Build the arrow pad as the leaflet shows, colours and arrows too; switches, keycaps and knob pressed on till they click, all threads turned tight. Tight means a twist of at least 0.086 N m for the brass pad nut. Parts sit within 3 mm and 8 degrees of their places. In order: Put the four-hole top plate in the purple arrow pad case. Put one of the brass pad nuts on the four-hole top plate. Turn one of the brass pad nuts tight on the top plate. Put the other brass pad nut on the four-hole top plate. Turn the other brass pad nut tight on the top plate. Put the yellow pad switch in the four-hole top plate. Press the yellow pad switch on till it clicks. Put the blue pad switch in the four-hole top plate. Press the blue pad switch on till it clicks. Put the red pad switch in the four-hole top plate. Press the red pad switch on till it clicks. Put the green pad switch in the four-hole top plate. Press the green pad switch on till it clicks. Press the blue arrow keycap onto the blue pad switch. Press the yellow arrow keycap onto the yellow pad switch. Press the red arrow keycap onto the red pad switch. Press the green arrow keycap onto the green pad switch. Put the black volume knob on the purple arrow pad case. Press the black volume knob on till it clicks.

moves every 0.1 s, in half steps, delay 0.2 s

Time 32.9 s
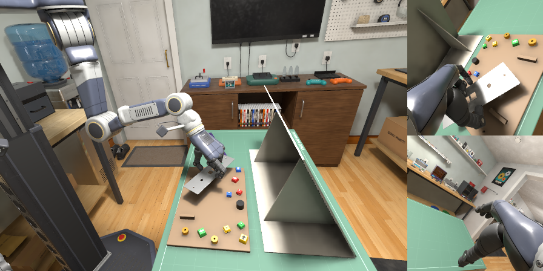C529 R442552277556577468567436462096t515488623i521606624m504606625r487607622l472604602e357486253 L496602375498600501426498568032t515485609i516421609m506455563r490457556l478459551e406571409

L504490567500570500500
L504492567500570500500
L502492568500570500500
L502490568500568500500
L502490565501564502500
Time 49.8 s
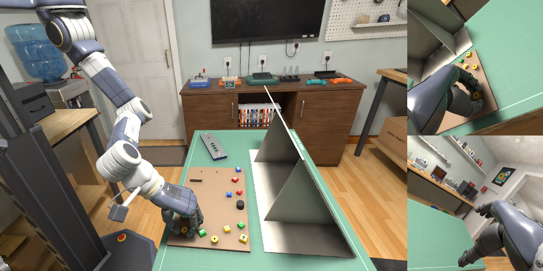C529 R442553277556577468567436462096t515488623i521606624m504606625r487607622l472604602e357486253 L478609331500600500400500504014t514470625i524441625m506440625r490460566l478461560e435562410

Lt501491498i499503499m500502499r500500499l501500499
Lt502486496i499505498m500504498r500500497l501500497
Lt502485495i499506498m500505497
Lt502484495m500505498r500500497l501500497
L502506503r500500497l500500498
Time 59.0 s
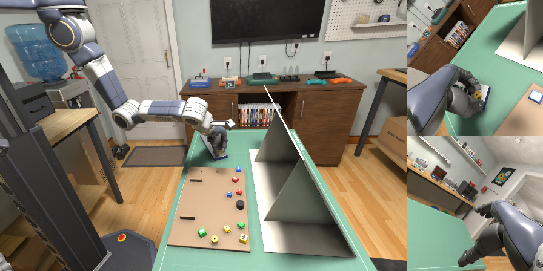C529 R442553277556577468567436462096t515488623i521606624m504606625r487607622l472604602e357486253 L506607412501600499460500408020t515471625i524436626m506436625r490459565l478461560e423569425

L498496497501432502500
L496498498499466503500
hold
hold
hold
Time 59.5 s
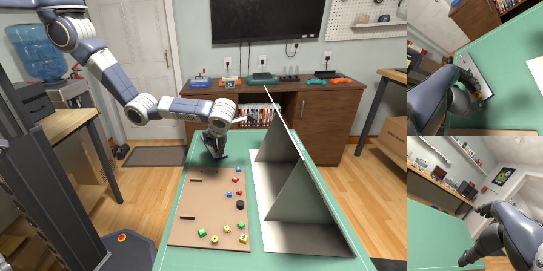C529 R442553277556577468567436462096t515488623i521606624m504606625r487607622l472604602e357486253 L506607411500600500521500402020t515471625i524436626m506436625r490459565l478461560e440560416

Lt500494500i500506500m501505500
hold
Li500505500m500505500
Lt500498499i499502499m500500499
L500498500500510500500t501494498i499504498m500501499r500500498l500500498
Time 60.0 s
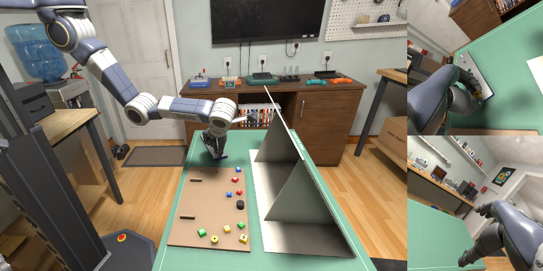C529 R442553277556577468567436462096t515488623i521606624m504606625r487607622l472604602e357486253 L506606411500600500520500402011t515466625i524439626m507440625r490459565l478461560e440560416

L501498502500528500500t501496498i499503498m500500499r500500497l501500497
L501500502499554498500t501496498i499504498m500501499
L499500503499580498500t500495498m500502499r500500497l501499497
L497498502500598500500r500500497
L497498502500604500500t500494498m500503499l500500498
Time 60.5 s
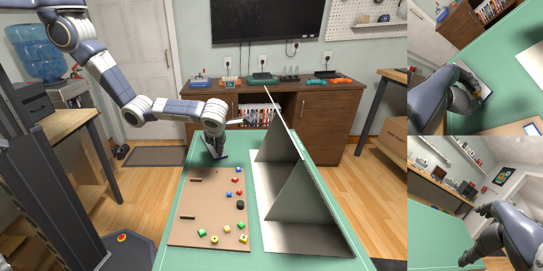C529 R442553277556577468567436462096t515488623i521606624m504606625r487607622l472604602e357486253 L506607411500600500490500400009t515464623i523440625m506440624r490459563l479461557e436563418

L497500502499604498500t500492498i500504499r500500497l500500498
L497500502499604498500t500491498i500505499m500504499l500500498
L497498502500602500500t500491497m500504498r500499497l500499498
L499500503502598499500t500491497i499506499m499505498l500499498e451506513
L499500503501596497500t500491497e474500526
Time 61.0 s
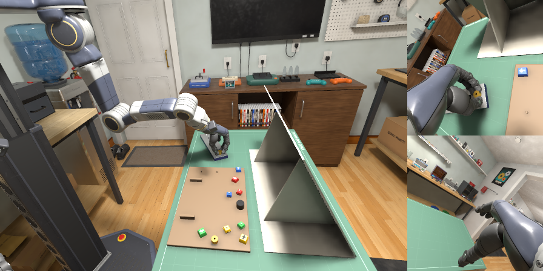C529 R442552278556577468567436462096t515488623i521606624m504606625r487607622l472604602e357486253 L506607411499600499412499452008t515463624i524440625m506441625r490459558l479460553e412571427

L499498503499598498500r499499499l500499499e499496539
L501500504500600500500
L499500506500602500500
L501500504498604501500
L501500504498604501500e577462574
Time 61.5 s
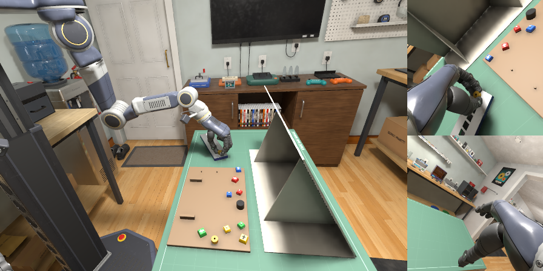C529 R442552278556577468567436462096t515488623i521606624m504606625r487607622l472604602e357486253 L506607412500600501409500541007t515464624i524442625m505442624r490458556l478458551e407571434

L501500504500606500500
L501500504500606500500
L501498502498604501500e607432532
L501498502499604503500
L501498502501600502500
